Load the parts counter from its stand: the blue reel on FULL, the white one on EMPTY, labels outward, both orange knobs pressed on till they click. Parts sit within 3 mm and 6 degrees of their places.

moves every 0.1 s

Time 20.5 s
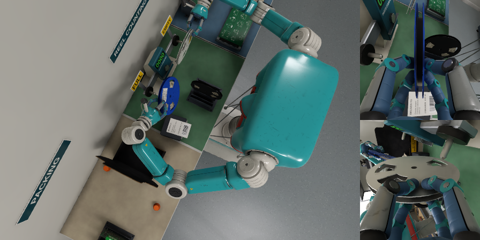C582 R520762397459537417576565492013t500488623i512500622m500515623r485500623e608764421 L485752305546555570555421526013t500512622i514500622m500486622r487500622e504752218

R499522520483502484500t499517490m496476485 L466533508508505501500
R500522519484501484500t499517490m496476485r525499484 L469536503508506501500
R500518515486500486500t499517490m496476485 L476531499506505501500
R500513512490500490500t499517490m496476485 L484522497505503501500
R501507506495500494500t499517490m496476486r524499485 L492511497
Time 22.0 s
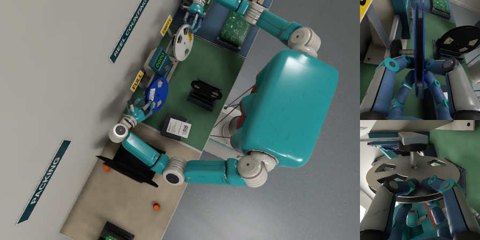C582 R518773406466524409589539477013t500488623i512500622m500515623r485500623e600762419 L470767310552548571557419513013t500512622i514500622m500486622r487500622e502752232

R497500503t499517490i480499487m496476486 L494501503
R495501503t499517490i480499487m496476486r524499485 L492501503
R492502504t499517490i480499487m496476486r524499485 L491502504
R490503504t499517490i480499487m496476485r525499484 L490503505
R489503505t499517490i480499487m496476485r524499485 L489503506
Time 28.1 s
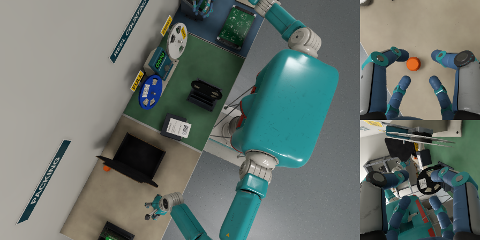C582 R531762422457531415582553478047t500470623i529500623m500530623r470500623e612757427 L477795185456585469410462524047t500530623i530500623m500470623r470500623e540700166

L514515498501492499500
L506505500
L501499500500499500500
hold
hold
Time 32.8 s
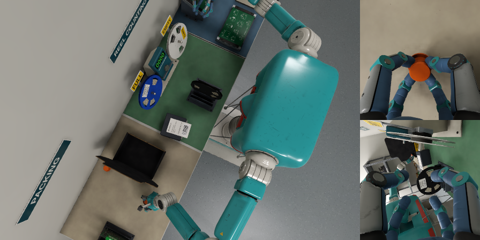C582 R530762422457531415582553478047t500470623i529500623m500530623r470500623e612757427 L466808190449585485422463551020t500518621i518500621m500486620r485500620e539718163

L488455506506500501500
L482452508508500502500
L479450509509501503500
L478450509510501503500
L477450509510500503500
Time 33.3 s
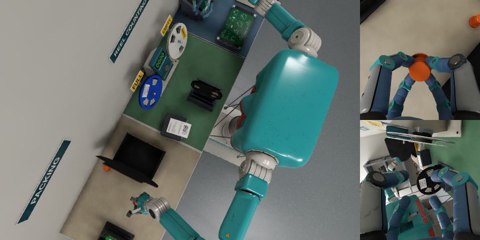C582 R531762422457531415582553478047t500470623i529500623m500530623r470500623e612757427 L457783194446584497424453545020t500518621i518500621m500486620r485500620e540700166

L478450510510500504500
L480452512509499504500
L482452516508498505500i462501468m501534472r534501472
L484453520507496506500i462501468m501534472r534501472
L486453523506495507500i462501468m501534472r534501472
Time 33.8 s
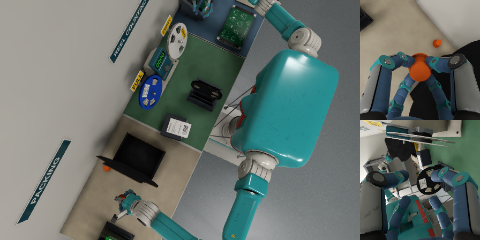C582 R531762422457531415582553478047t500470623i529500623m500530623r470500623e612757427 L445757202439579508428440534020t500518621i518500621m500486620r485500620e540693168

L487454525505494507500i462501468m502534472r533501472
L490458528504494507500i462501468m502534472r533501472
L495463535503493509500i462501468m502534472r533501472e483525501
L500468541502491510500i462501468m502534472r533501472
L504472545502491511500i462501467m502534471r533501472
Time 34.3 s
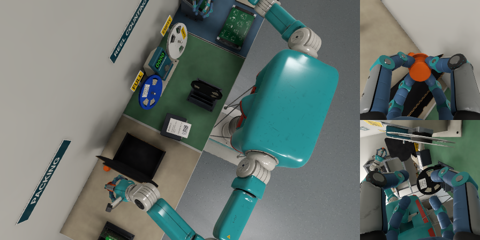C582 R531762422457531415582553478047t500470623i529500623m500530623r470500623e612757427 L440736220427568504434428521020t500518621i518500621m500486620r485500620e533704168

L508481547501492511500i462501467m502534471r533501472
L513491548501492511500i462501467m502534471r533501472
L517498550501493511500i462501467m502534471r533502472
L519502550501495510500i462501467m502534471r533502472
L521507548502496509500i462501467m502533472r533502472
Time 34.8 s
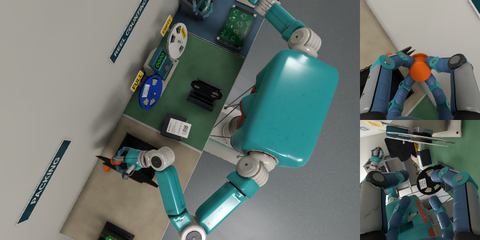C582 R530762422457532415582553478047t500470623i529500623m500530623r470500623e612757427 L447731246414552495448415511020t500518621i518500621m500486620r485500620e515721182

L522513546503498508500t501473480i462502467m502533472r533502472e475523536
L523517545504499507500i462502467m502533472r533502473e479514532
L524520543505500506500i462502467m503533472r533502473e481502533
L524522543505501505500i462502467m503533472r533502473e482498533
L524522543505501505500i462502467m503533472r533502473e483500539
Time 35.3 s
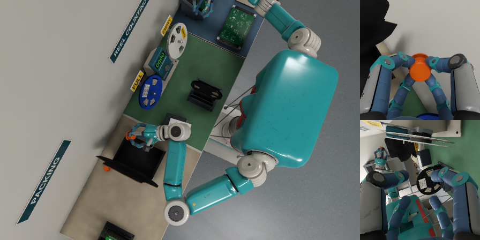C582 R530762422457531415582553478047t500470623i529500623m500530623r470500623e612758427 L458740269409541497459409504019t500518620i518500621m500486620r485500620e503727200

L524523542506502504500i462502466m503533472r533502473e484493540
L524526540508503503500i461502466m503533472r533502473e485479539
L523528539509504502500i461502466m503533472r533502473e487473543
L523529538510504501500i461502466m503533472r533502473e490473549
L524530536510504501500i461502466m503533472r533502473e494479554
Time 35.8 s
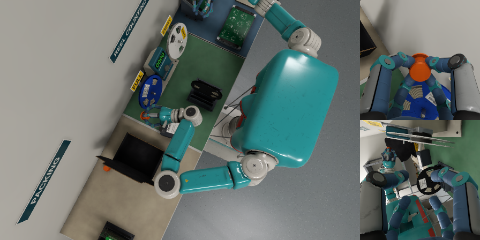C582 R530762422457531415582553478047t500470623i529500623m500530623r470500623e612758427 L472755294406534508465407492019t500518620i518500621m500486620r485500620e495717224

L524530537510505501500i461502466m503533472r533502473e498483556
L524530537510505501500i461502465m503533472r533502473e502489558
L524531537511505501500t501472480i461502465m503533472r533502473e507496559
L521527533510505501500t501472480i461502465m503533472r533502473e510502552
L516520524507503500500t501472480i461502465m503533472r532502473e509504536
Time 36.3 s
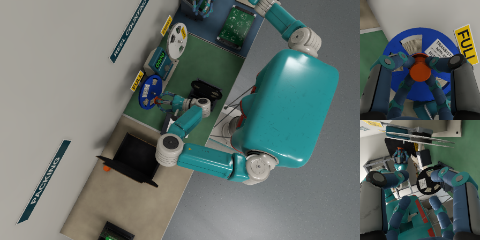C582 R530762422457531415582553478047t500470623i529500623m500530623r470500623e612757427 L484771314407528523467408478019t500518620i518500621m500485620r485500620e497713255

L510510514504502500500t501472480i461502465m503533473r532502474e506504520
L505504506t501472480i461502465m503533473r532502474e503503509
Lt501472480i461502465m503533473r532502474
Lt501472480i461502465m503533473r532502474
Lt501472480i461502465m503533473r532502474
Lt501472480i461502465m504533473r532502475
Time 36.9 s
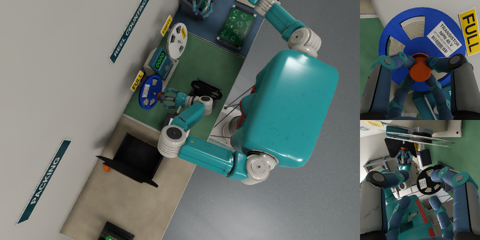C582 R530762422457531415582553478047t500470623i529500623m500530623r470500623e612757427 L486775318407527526466409475019t500518620i518500621m500485620r485500620e499714261

L499498501t501472480i461502465m504533473r532502475
L497499503499499501500t501472480i461502465m504533473r532502475
L495499504499499502500t501472480i461502464m504533473r532502475
L495500504t501472480i461502464m504533473r532502475
L493501504t501472480i461502464m504533473r532502475
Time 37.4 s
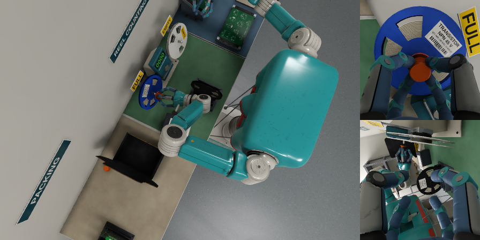C582 R530762422457531415582553478047t500470623i529500623m500530623r470500623e612758427 L484775320407526525468408476019t500518620i518500620m500485620r485500620e499714262

L492502504t501472480i461502464m504533473r532503475
L491502505t501472480i461502464m504533473r532503475
L491503505t501472479i461502464m504533473r532503475e502498505
L489503505t501472479i461502464m504533473r532503475
L488503505t501472479i461502463m504533473r532503475
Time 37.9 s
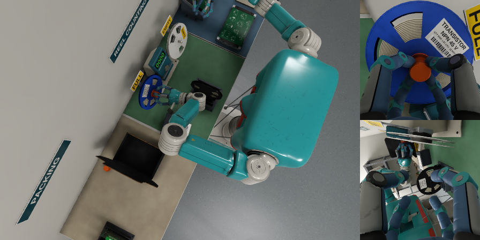C582 R531762422457531415582553478047t500470623i529500623m500530623r470500623e612758427 L478777323407526525468408476019t500518620i518500620m500485620r485500620e500714263

L488504505t501472479i461502463m504533473r532503475
L490503505t501472479i461502463m504533473r532503475e502501505
L488504506t501473481i462502467m504532474r532503476
R497500502500500500500 L487504506t500474482i463500470m500534470r535500470
hold
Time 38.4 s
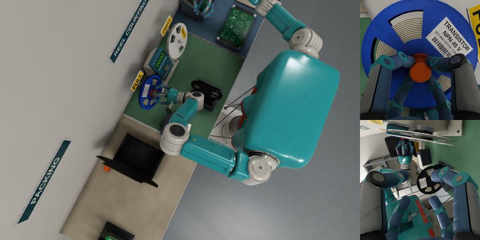C582 R531761422457531415582554479047t500470623i529500623m500530623r470500623e612758427 L476778324407526525468408476019t500518620i518500620m500486619r485500620e500715264

R497501501
hold
hold
L489503504
L492502503
R497501502 L496500501
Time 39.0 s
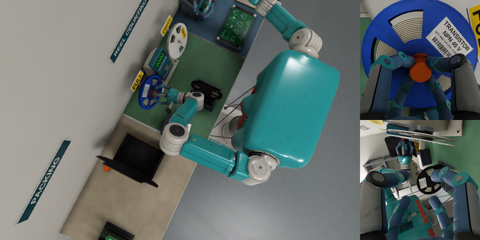C582 R531761422457531415582554478047t500470623i529500623m500530623r470500623e612758427 L477778324407526525468408476019t500518620i518500620m500486620r485500620e500715264

L500498499
L502498498
L504497498
hold
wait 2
Lt500485492i478500487m500520487r520500487
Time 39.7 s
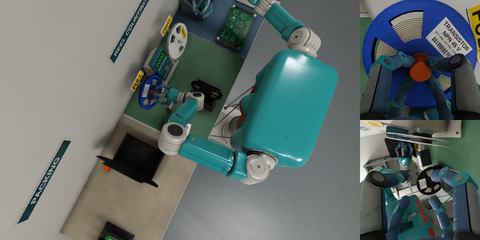C582 R530762422457531415582553478047t500470623i529500623m500530623r470500623e612758427 L477778323407526525468408476020t500518620i518500620m500486620r485500620e500714263

L503498498t500501500i499500500m500501500r501500500
Lt500501500i501500500m500499500r499500500
Lt500502500i502500500m500498500r498500500
Lt500503500i502500500m500497500r497500500
Lt500509501i508500501m500489501r489500501
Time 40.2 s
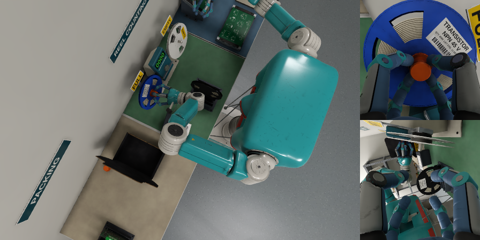C582 R530762422457532415582553478047t500470623i529500623m500530623r470500623e612758427 L477778323407526525468408476028t500523621i522500621m500482621r481500621e500714263

Lt500516501i516500501m500482501r481500501
Lt500512502i514500501m500483502r483500502
Lt500508501i510500501
Lm500494501
hold
hold
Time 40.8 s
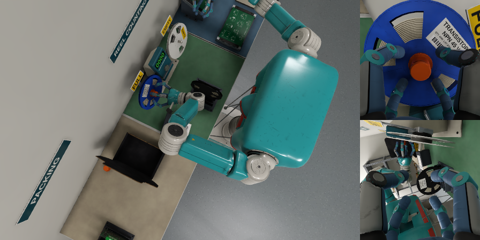C582 R530762422457531415582553478047t500470623i529500623m500530623r470500623e612758427 L477778323407526525468408476061t500537623i537500623m500463623r463500623e500714263

Li501500500
L500499500
L503498499
L508496497
L516493494
L523489490500500499500
L519485483500500493500e497485488
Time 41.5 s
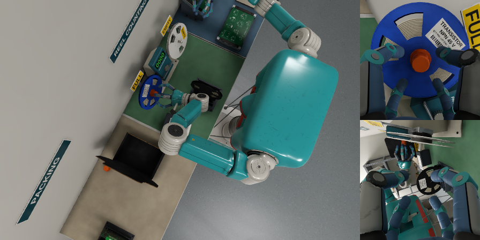C582 R530762422457531415582553478047t500470623i529500623m500530623r470500623e612758427 L483775321407527525467409476061t500537623i538500623m500463623r463500623e500713263

L505481476499500484500e492470466
L492477469499501479500e491462445
L485474464500502479500e496460432
L483472461501502483500e503464427
L482470460501502487500e511469428
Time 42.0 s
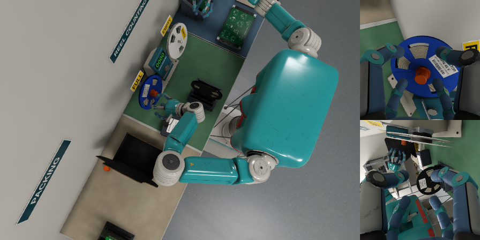C582 R530762422457531415582553478047t500470623i529500623m500530623r470500623e612758427 L480764304421556526439424478061t500537623i538500623m500463623r463500623e498695234

L481469459500502491500e518474432
L481470457500502494500e523480435
L482472456500502496500e527486438
L483473456500502497500e531491443
L483474456500502497500e534496447
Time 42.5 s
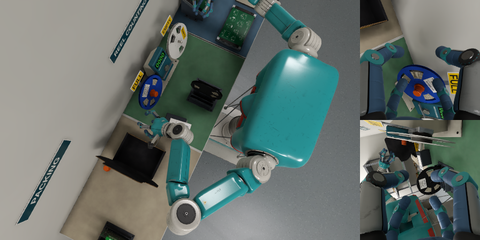C582 R530762422457531415582553478047t500470623i529500623m500530623r470500623e612757427 L470750281429564529430432480061t500537623i538500623m500463623r463500623e511685199

L482474456500502498500e535500452
L482475454500502499500e536504455
L483477453500502499500
L483479453500502499500
L482480453499503499500
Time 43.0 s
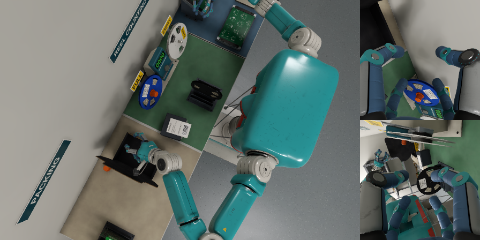C582 R531762422457531415582553478047t500470623i529500623m500530623r470500623e612757427 L460737256433567532427434482061t500537623i538500623m500463623r463500623e530688176

L482482452499503498500
L483486451499502497500
L483489450499502496500
L483491450499503495500
L483495450500503493500
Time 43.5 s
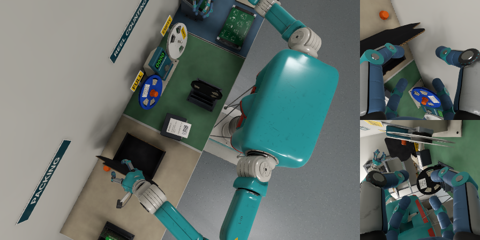C582 R531762422457531415582553478047t500470623i529500623m500530623r470500623e612757427 L450731230439571534422439487061t500537623i538500623m500463623r463500623e541693167

L484501451500502491500
L484508451499502489500
L484514452499502487500
L486514458500502487500
L490511468500502490500
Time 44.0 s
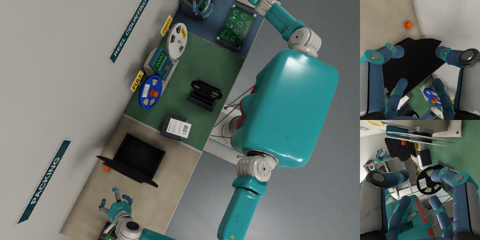C582 R531762422457532415582553478047t500470623i529500623m500530623r470500623e612758427 L442736204457583537410458490061t500537623i538500623m500463623r463500623e537693170

L494506480500501494500
hold
hold
L501498500
hold
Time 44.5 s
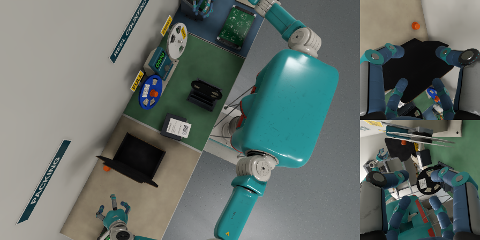C582 R531762422457531415582553478047t500470623i529500623m500530623r470500623e612757427 L441738199462585537408463490061t500537623i538500623m500463623r463500623e533692172

B502500495
B507500482
B512500467
R500500502 L499499502 B514499460
B511498468
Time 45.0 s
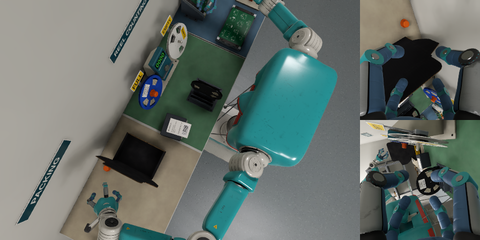C582 R537762430451532419580553472047t500470623i529500623m500530623r470500623e618757428 L430738214465585540407463498061t500537623i538500623m500463623r463500623e520692180

L500499500 B505497487
R501497497 L503498495
hold
R501499499
hold
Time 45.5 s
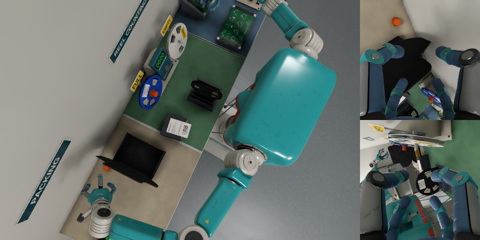C582 R539762432448532420579553470047t500470623i529500623m500530623r470500623e620757428 L426738219466585541407463500061t500537623i538500623m500463623r463500623e516692182

hold
L502498499
hold
hold
hold
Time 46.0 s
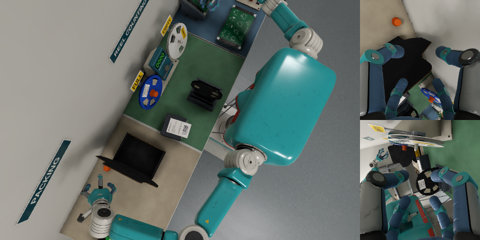C582 R539762431449531420579553470047t500470623i529500623m500530623r470500623e620758428 L427738219466585541407463500061t500537623i538500623m500463623r463500623e516692182

R500500500 L501500499 B500500500
R501505499e500507500 L501505499e500510499
R501513499e500517500 L501513499e499522498
R500521500e500524500 L500521499e499529498
R500524500e499525499 L500523500e499529498
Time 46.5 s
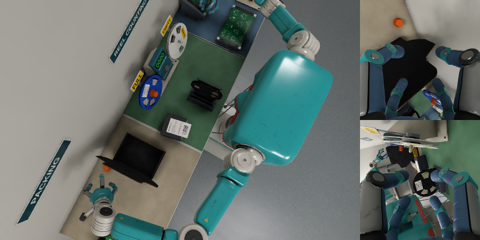C582 R538768431449532420579553470047t500470623i529500623m500530623r470500623e620764428 L426744219466585541407463500061t500537623i538500623m500463623r463500623e516700181

R501524500e500524499 L501524500e500527498
R501521499e500523500 L501521499e500525498
R501515499e501520501 L501513500e499524499
Re500512501 L501505500e500516499
hold
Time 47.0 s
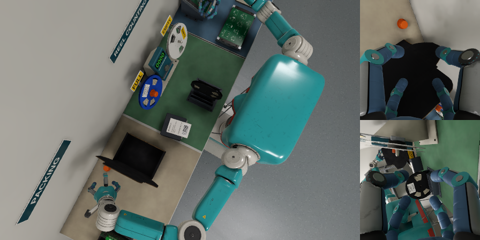C582 R538778431449531420579553470047t500470623i529500623m500530623r470500623e620775428 L427754219466585541407463499061t500537623i538500623m500463623r463500623e516712180

hold
hold
hold
L496510500t500497500i497500500m500503500r503500500
L491521499499500500500t500496500i495500500m500505500r505500500
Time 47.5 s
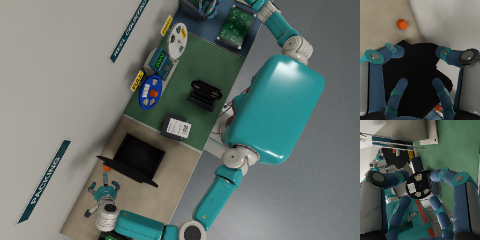C582 R539778431449531420579553470047t500470623i529500623m500530623r470500623e620774428 L426755219466585541407463499061t500537623i537500623m500463623r463500623e515713181

L486535499t500496500i495500500r505500500
L483545501500499501500t500496500i495500500m500505500r505500500
L483551505t500496500i496500500m500504500r504500500
L485552508t500493498i489500497m500511497r511500497
L487551512t500498500i498500500m500501500r501500500
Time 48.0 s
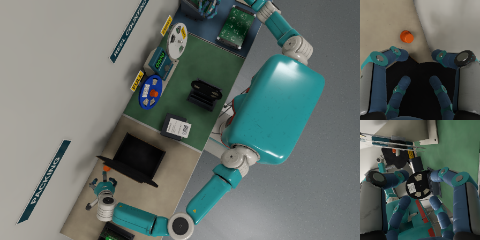C582 R538778431449532420579553470047t500470623i529500623m500530623r470500623e620774428 L418780221466585541407463499045t500530622i529500623m500471622r471500623e507723185

L490548514499499500500t500494498i490500497m500510497r510500497
L494538513t500502501i503500501m500496501r496500501
L497527511t500502501
L498513505500500501500
L500504501i503500501
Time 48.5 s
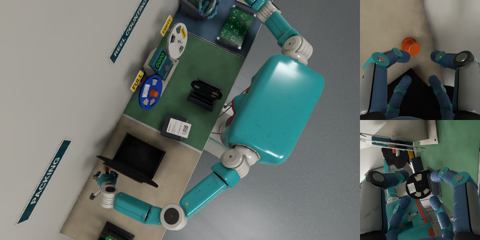C582 R538778431449532420579553470047t500470623i529500623m500530623r470500623e620774428 L414799227465585540407463499045t500529623i528500623m500471622r471500623e501733190

Lm500499501
hold
L500499500
L500503501
L499508503
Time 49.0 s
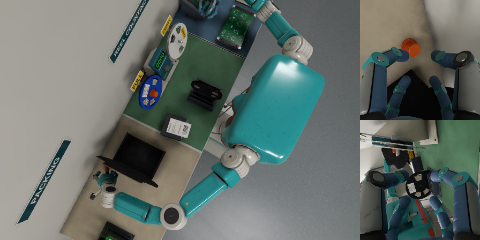C582 R538778431449532420579553470047t500470623i529500623m500530623r470500623e620774428 L414799227465585540407462499046t500530623i529500623m500470623r470500623e501733190

L498516505
L496521507
L496521506
L497519505
L498517504
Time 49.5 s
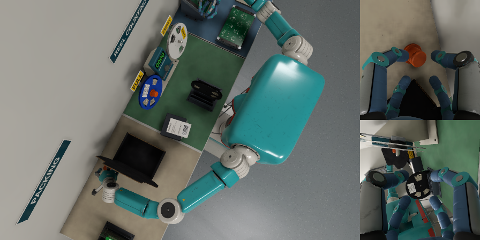C582 R538778431449532420579553470047t500470623i529500623m500530623r470500623e620774428 L412810230465585540407462499046t500530623i529500623m500470623r470500623e498740194

L498514503
L498509502
L499506502
L500502500500500500500
hold
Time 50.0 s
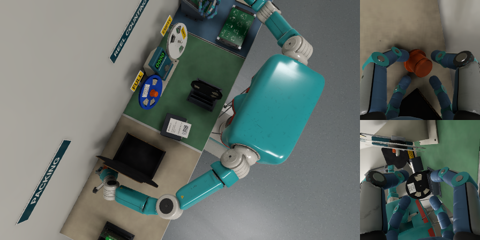C582 R539778431449531420579553470047t500470623i529500623m500530623r470500623e620774428 L411815231465585540407462499045t500530623i529500623m500471623r470500623e497744197

hold
Lt500497500i496500500m500504500r503500500
Lt500496500i495500500m500505500r504500500
Lt500496500i495500500r504500500
Lt500496500i495500500m500505500r504500500
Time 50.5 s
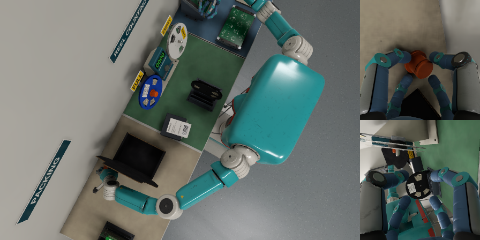C582 R538778431449532420579553470047t500470623i529500623m500530623r470500623e620774428 L411815231465585540407462499039t500527623i526500623m500474623r473500623e497744197

Lt500496500i495500500m500505500r504500500
Lt500496500i495500500m500505500r504500500
Lt500496500i495500500m500505500r504500500
Lt500501500i494500500m500505500r504500500
Lt500501500i494500500m500506500r499500500
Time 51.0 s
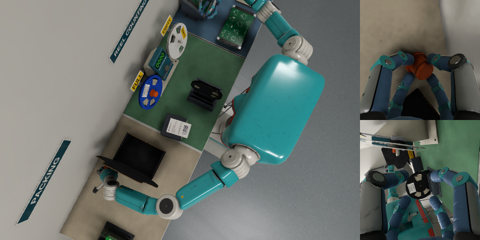C582 R539778431449531420579553470047t500470623i529500623m500530623r470500623e620774428 L411815231465585540407462499030t500523623i520500624m500480624r477500623e497744197

Lt500493498i491500496m500510496r508500497
Lt500479490i473500483m500527483r527500485
Lt500469480i461500466m500540466r540500470
Lt500467476i458500461m500542461r542500464
L500495500t500470479i465500471m500534471r539500469
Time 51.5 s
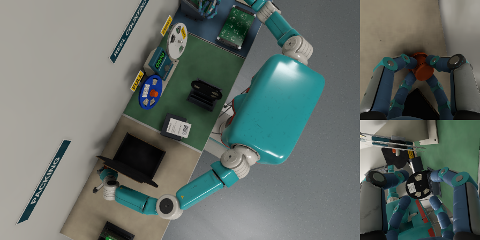C582 R539778431449531420579553470047t500470623i529500623m500530623r470500623e620774428 L411815231465585540407462499021t500520622i514500621m500486621r480500621e497744197

L500489500i465500470m500535470r539500469
L500478499t500470478i464500468m500536468r540500467
L500467497
L498458494499501502500
L495452492498502504500
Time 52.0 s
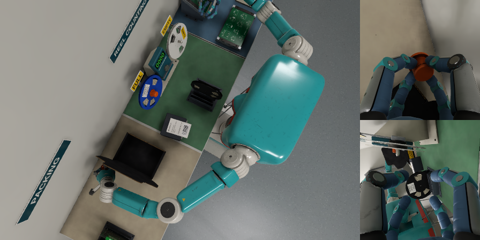C582 R539778431449532420579553470047t500470623i529500623m500530623r470500623e620774428 L411802230464585539408461500020t500519622i514500621m500486621r481500621e498737194

L494449491498503504500
L494448493498504505500
L495447497498505506500
L498448501498506506500
L500447505499507505500t500470478i464501468m499535469r540501466
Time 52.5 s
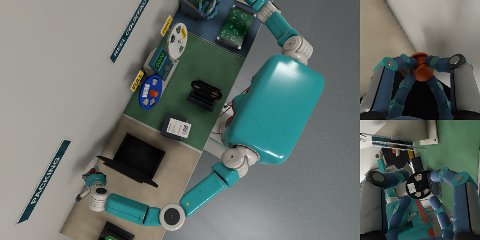C582 R539778431449532420579553470047t500470623i529500623m500530623r470500623e620774428 L407775228459583539412453509020t500519622i514500621m500486621r481500621e500726192

L503448509499507505500
L505449513498507506500
L508450516498507506500i464501469r540501467
L512452518498506506500i464501469m499535470r540501467
L516454520498505506500i464501469m499535470r540501467
